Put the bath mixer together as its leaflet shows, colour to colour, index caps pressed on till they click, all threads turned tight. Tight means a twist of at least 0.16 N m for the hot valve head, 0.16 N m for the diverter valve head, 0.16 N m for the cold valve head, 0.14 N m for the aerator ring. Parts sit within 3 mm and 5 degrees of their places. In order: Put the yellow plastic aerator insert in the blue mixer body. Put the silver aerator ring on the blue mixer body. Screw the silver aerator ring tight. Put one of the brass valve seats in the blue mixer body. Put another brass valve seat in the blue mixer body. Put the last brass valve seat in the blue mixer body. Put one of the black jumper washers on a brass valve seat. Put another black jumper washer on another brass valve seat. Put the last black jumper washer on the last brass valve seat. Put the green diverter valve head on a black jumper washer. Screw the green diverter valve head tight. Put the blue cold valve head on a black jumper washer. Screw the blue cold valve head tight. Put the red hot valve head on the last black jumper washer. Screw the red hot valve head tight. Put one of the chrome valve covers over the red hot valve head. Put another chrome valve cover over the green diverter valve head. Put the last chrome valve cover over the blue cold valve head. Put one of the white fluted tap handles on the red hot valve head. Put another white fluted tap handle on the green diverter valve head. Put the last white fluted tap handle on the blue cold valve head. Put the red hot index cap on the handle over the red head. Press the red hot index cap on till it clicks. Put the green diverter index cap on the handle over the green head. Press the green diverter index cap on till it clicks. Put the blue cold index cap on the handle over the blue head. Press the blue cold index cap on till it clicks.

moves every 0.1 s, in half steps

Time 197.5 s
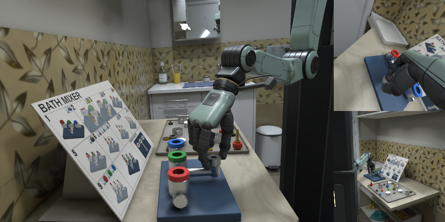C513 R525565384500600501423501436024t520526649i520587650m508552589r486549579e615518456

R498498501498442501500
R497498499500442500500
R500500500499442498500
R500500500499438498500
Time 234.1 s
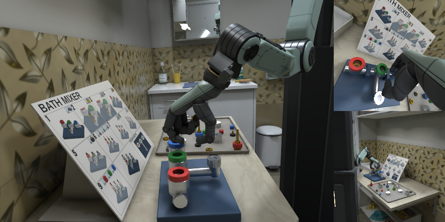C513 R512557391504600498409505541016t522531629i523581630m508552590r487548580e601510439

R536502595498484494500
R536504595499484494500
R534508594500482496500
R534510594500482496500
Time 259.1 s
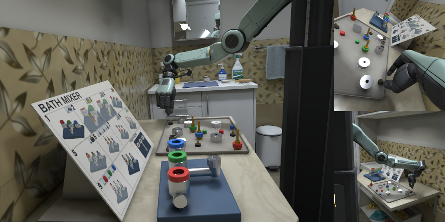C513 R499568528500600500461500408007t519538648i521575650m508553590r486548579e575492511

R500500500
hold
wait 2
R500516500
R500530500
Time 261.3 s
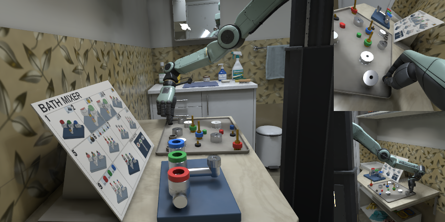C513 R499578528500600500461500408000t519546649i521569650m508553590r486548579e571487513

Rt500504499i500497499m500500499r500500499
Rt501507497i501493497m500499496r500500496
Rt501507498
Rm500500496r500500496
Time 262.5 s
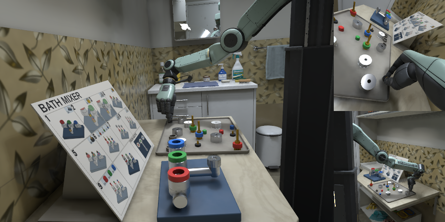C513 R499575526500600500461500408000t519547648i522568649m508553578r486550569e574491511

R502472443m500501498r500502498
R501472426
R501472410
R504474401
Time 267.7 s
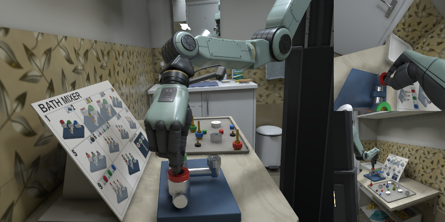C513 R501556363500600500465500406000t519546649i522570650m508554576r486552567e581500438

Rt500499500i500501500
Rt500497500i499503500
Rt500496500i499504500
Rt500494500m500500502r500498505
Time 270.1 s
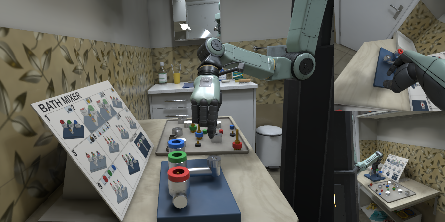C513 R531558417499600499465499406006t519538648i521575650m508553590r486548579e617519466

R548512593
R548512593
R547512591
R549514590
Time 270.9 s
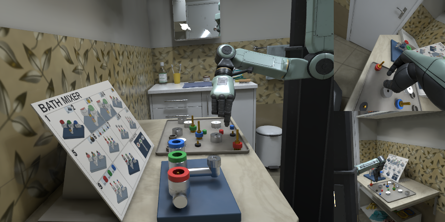C513 R552563457499600499466499406006t519538648i521575650m508553590r486548579e640521469

R543516582
R538516569
R528516556
R518516538
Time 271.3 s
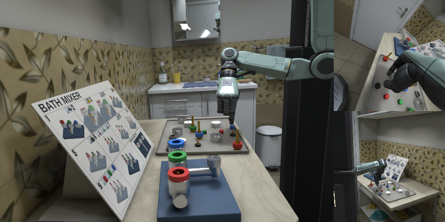C513 R559566471499600499466499406006t519538648i521575650m508553590r486548579e643520467

R511514521
R506510508
R502504504
hold
hold
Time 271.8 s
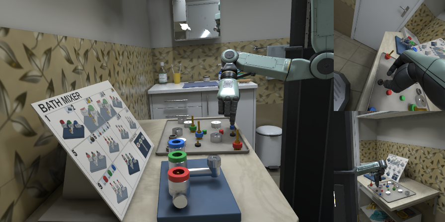C513 R561568473500600500466500406006t519538648i521575650m508553590r486548579e643520466

hold
R500516500
R498532501
R500536500
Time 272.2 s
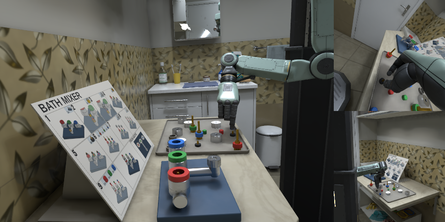C513 R560572473500600500466500406006t519538648i521575650m508553590r486548579e643520466

R500534500
R500528500
R500518500
R500508500
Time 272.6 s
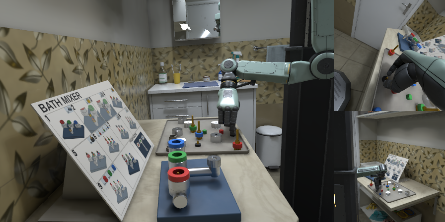C513 R560578473500600500466500406006t519538648i521575650m508553590r486548579e643520466

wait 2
Rt501501500
Rt500504500i500497500
R500502500
Rt500504500i500497500
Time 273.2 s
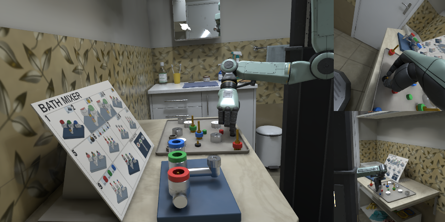C513 R560578473500600500466500406002t519541649i521573650m508553590r486548579e643520466

Rt500504500i500496500
Rt500504500
Rt500504500i500496500
Rt500504500i500496500
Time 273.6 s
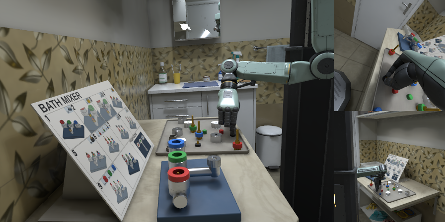C513 R560578473500600500466500406000t519545649i521569650m508553590r486548579e643520466

Rt500501500i500499500
Rt501504498i501496498m500500498r500500498
Rt501507497i501493497m500499496r500500496
Ri501494498
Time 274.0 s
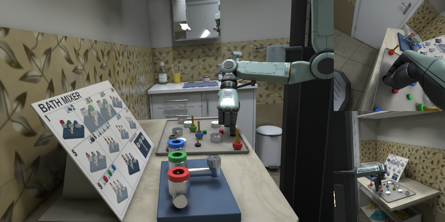C513 R560578473500600500466500406000t520546648i522568650m508552588r486548577e643520466

Rt500507498i501494498m500500496r500500496
Rm500500496r500500497
Ri501493498m500500496r500500497
R500496500m500500496r500501497
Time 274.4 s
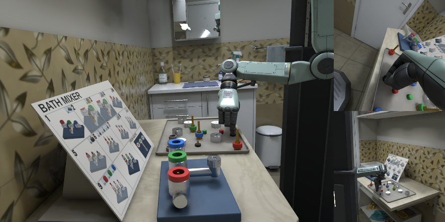C513 R560578473500600500466500406000t519547648i522568650m508552582r487548573e643520466

R496484495
R490472487t501507498m500500496r500501497
R478464468
R467462447m500501497r500501498
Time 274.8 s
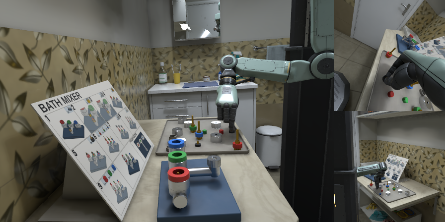C513 R558573470500600500466500406000t519547648i522568650m508552578r486549569e643520467

R455464430
R448466422500502500500m500501498r500502499
R444468419
R443470418
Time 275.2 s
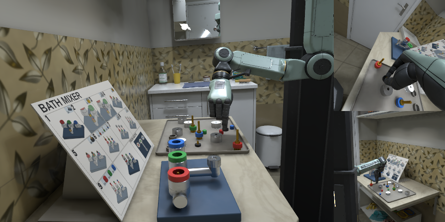C513 R549566455501600501465501406000t519547648i522568650m508554576r486551568e636521470

R443472418
R443472418496502502500
R444474415
R444476415
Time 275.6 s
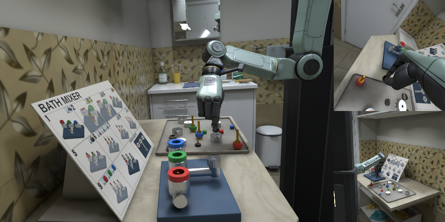C513 R535559434501600501465501406000t519547648i522568650m508554575r486552568e624520470

R443476416
R443476416
R443478416498502501500
R443478416
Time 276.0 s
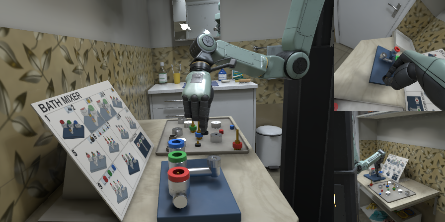C513 R522554415501600501464501407000t519547648i522568650m508554575r486552568e609517465

R443480416
R443484416
R443486418499502503500
R448490424
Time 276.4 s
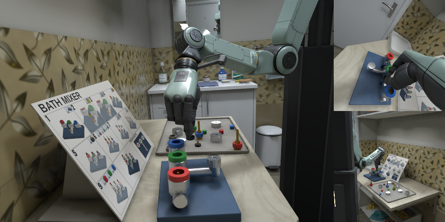C513 R510550397501600501464501407000t519547648i522568650m508554575r486552568e594512456

R456498436
R464504450
R479510470
R490516487
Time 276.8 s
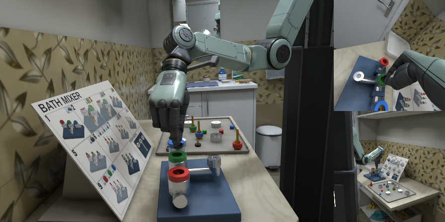C513 R503551386500600501464501407000t519547648i522568650m508554575r486552568e586506450

R497512497
R498504501
hold
R500502500
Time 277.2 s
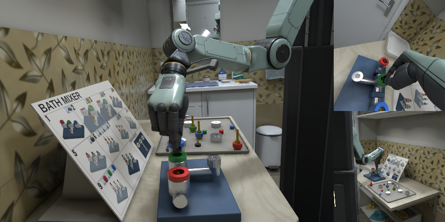C513 R502553385500600500463500407000t519547648i522568650m508554575r486552568e586506450

hold
hold
hold
R500506500
R500510500
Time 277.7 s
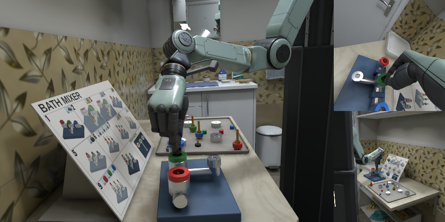C513 R502554385500600500463500407000t519547648i522568650m508554575r486552568e586506450

R502510499
R500508500
R500508500
R500508500500502500500
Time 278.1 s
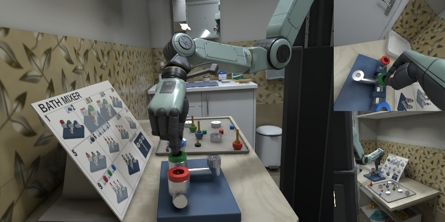C513 R502556385500600500463500407000t519547648i522568650m508554575r486552568e586507450

R500508500
Rt502505499i501495499
R500502500t500502500i500498500
Rt499500500i500501500
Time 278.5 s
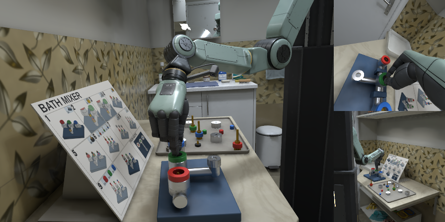C513 R502556385500600500463500407000t519546649i522568650m508554575r486552568e587507450

hold
Rt500500499i500501499
Rt501499500i500502500
Rt500497500i499504500
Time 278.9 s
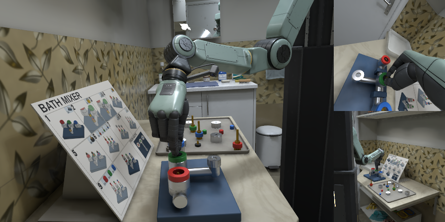C513 R502557385500600500463500407000t519545648i522570650m508554575r486552568e587507450

Rt501492500i499507500m500499503r500499503
Rt501491500i499507500m500499505r500497507
Rt500492500i499506501m500499509r500497508
Rt500496500i499504501m500501506r500499506
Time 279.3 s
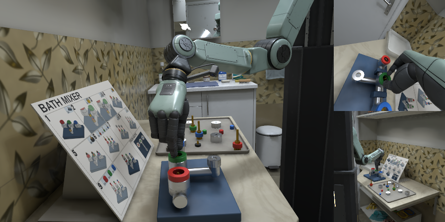C513 R502557385500600500463500407009t520536648i521576650m508552581r487549574e587507450

Rt500501500m500500504r500500505
Rm500500503
hold
Ri500501500m499500503
R501498502m499500503
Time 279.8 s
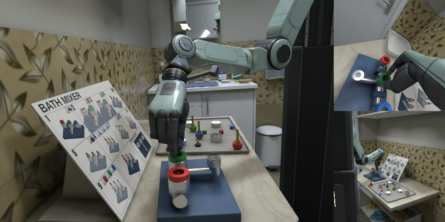C513 R502556385500600500463500407009t520537648i521578650m508552587r487549579e587507450

R503486507
R507474521i500498500m500500502
R513474547i500496500
R522486571
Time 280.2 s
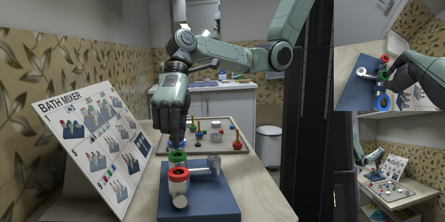C513 R504552392500600500463500407008t520537648i521576650m508552590r486549579e589508452

R529498588
R529504594
R530510596501502497500
R530514596
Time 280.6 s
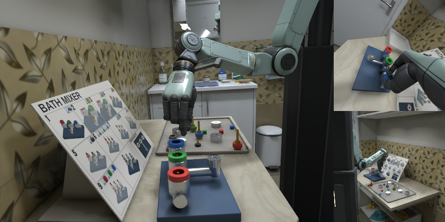C513 R511553413500600500462500408007t520537648i521575650m508552590r487549579e598514462

R529516594
R530518596
R530520596500502500500
R526524593
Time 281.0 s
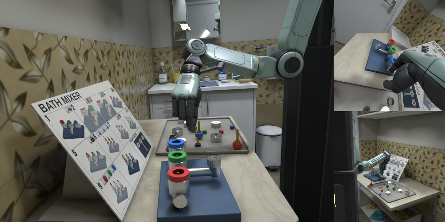C513 R517557434499600499461499408007t520537648i521575650m508552590r487549579e608517469

R526528587
R525530579
R520532563
R515534546504502498500
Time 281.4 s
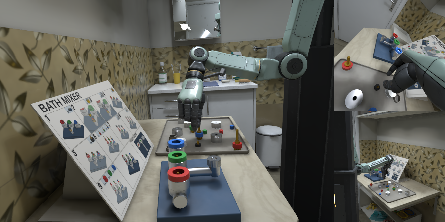C513 R522564450500600499461499408007t520537648i521575650m508552590r486549579e614519472

R506528525
R502524510
R502514504
R500504500500500500500
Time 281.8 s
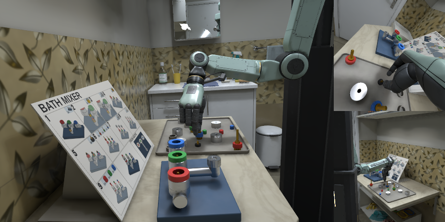C513 R523568452500600500460500408007t520537648i521575650m508552590r487549579e615519473

R500500500
hold
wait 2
R500516500
R500530500
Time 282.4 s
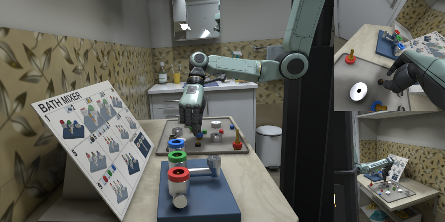C513 R523569453500600500460500408007t520537648i521575650m508552590r487549579e615519473

R500536500
R500534500
R500526500
R500518500
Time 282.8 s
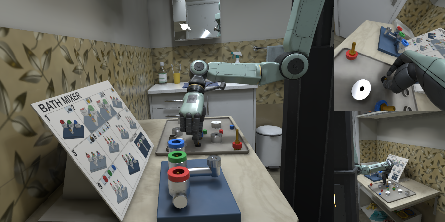C513 R523577453500600500460500408007t520537648i521575650m508552590r486549579e615519473

hold
R500502500
Ri500498500
Rt500504500i501495500
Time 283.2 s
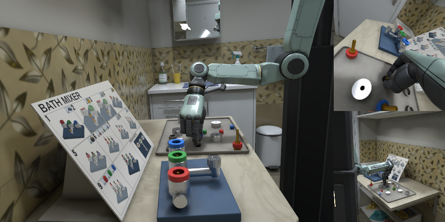C513 R523578453500600500460500408006t520537648i521574650m508552590r487549579e615519473

R500500500i501495500
Rt500504500i501495500
Rt499504500i500495500
Rt499504500i500495500
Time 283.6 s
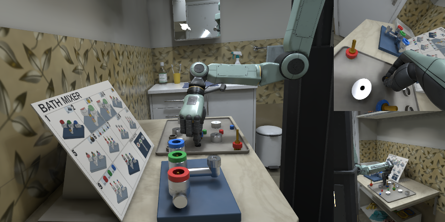C513 R523578453500600500460500408000t519543649i522567651m508552590r487549579e615519473

Rt500504500i501494500
Rt500501500i500498499
Rt501504499i501494498m500500498r500500499
Rt501507497i501492496m500499496r500500496
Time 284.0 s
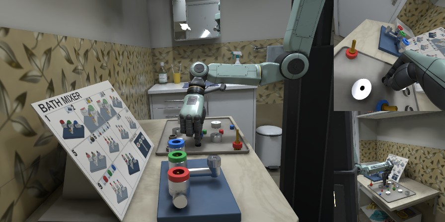C513 R523578453500600500460500408000t519542649i522563650m508552589r486549579e615519473

Rt501510497i501496498
Rm500500496r500500496
Rt501507498i501494498m500500496r500500497
Ri501492497m500500496r500500497
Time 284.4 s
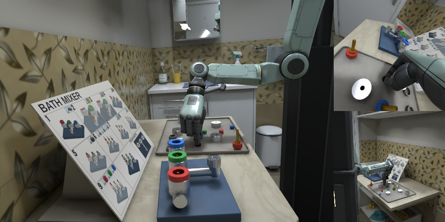C513 R523578453500600500460500408000t519544648i522566651m508552583r487549574e615519473

Rm500500496r500501497
R500498500
R498486496i501493498m500500496r500501497
R496470491
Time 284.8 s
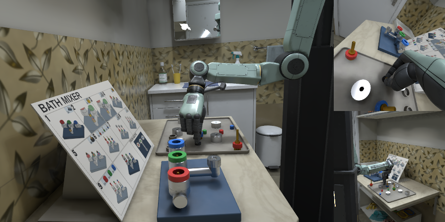C513 R522577452500600500460500408000t519544648i522565650m508552579r486550571e615519473

R490458476m500501497r500501497
R482452458
R473448442
R468446429m500501499r500501499
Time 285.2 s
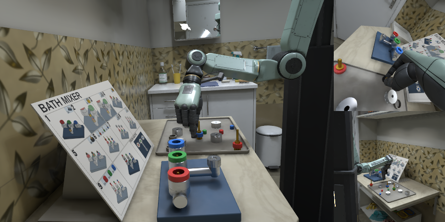C513 R518565442500600500460500408000t519544648i522565650m508553576r486551568e611518471

R465450423
R465454422
R465456422
R465460422
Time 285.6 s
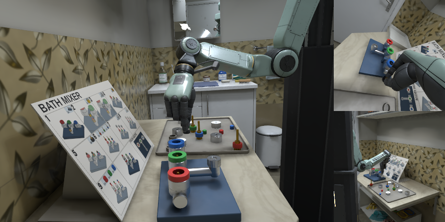C513 R510555424500600501460501408000t519544648i522565650m508554576r486552567e602515467

R465466423
R467474427
R472486440498502501500
R480498452
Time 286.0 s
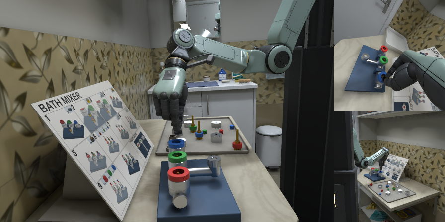C513 R504550410501600501460501408000t519544648i522565650m508554576r486552567e592511460

R488508472
R495514489
R499510498
R500504500
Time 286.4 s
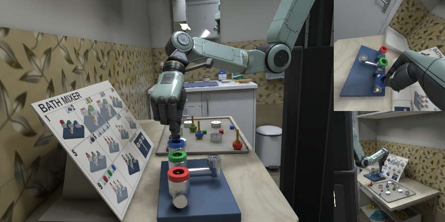C513 R502552406500600500459500409000t519544648i522565650m508554576r486552567e591510459

hold
hold
hold
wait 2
R500504500504500500500
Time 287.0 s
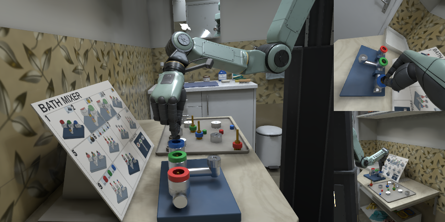C513 R502553406500600500459500409000t519544648i522565650m508554576r486552567e591511459

R499508498509500501500
R498506496507500501500
R499506498
R502506499
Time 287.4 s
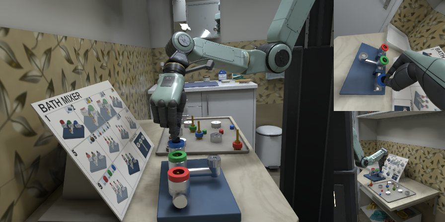C513 R502554406499600504459504409000t519544648i522565650m508554576r486552567e591510458

R503508501
R500508500t502507498
R500508500
R500506500
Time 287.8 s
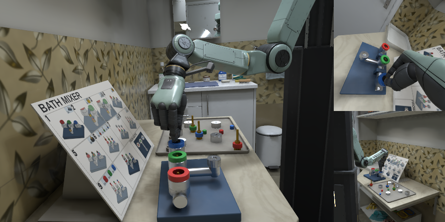C513 R502556406500600504459504409000t520544648i522565650m508554576r486552567e591510458

R500504500t502505499i501495498
R500502500t500502499i500498499
Rt499500500i500501500
Rt500499500
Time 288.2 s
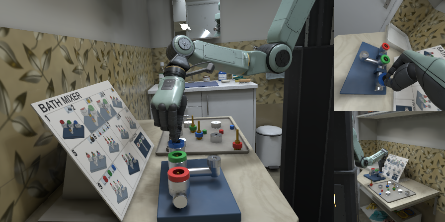C513 R502556406499600504459504409000t519543649i522565650m508554576r486552567e591511458

Ri500501500
Rt500499500i499502500
Rt500497499i499505500
Rt500493500i499511500m500499503r500499504
